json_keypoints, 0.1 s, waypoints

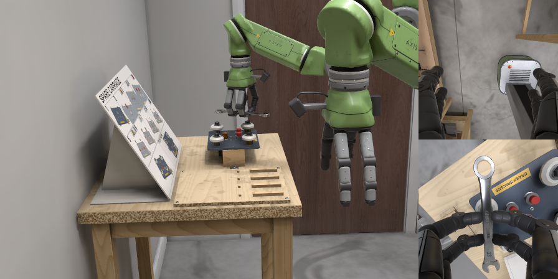R 515 -367 923, -1 1 -100, 50 87 0, 9, tips 18 -13 129, 18 11 130, -18 12 130, -18 -13 130. L 385 364 1009, 0 0 -100, 0 -100 0, 126, tips 18 74 147, 18 -74 147, -18 -74 147, -18 74 147. Base. Camera 584 1164 1336, 2 -95 -30, -100 -1 -5
{"right": {"points": [515.3, -368.4, 1043.1, 507.4, -380.0, 923.1, 521.8, -355.0, 923.2], "thumb": [17.9, -13.5, 129.3], "index": [18.4, 11.3, 129.8], "middle": [-18.4, 12.2, 129.7], "ring": [-18.4, -12.9, 129.6]}, "left": {"points": [385.4, 363.5, 1129.2, 385.4, 290.5, 1009.2, 385.4, 436.6, 1009.2], "thumb": [18.4, 74.0, 146.6], "index": [18.4, -74.1, 146.5], "middle": [-18.4, -74.1, 146.5], "ring": [-18.4, 74.1, 146.5]}, "base": [0.0, 0.0, 0.000]}

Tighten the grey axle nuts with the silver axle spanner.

{"right": {"points": [527.6, -454.5, 995.3, 526.7, -463.6, 875.2, 529.9, -443.8, 875.3], "thumb": [18.2, -10.4, 128.0], "index": [17.4, 5.5, 126.8], "middle": [-18.4, 4.6, 125.3], "ring": [-18.4, -5.7, 126.4]}, "left": {"points": [385.5, 363.0, 1129.2, 385.5, 290.1, 1009.2, 385.6, 436.2, 1009.3]}, "base": [0.1, -0.4, 0.001]}
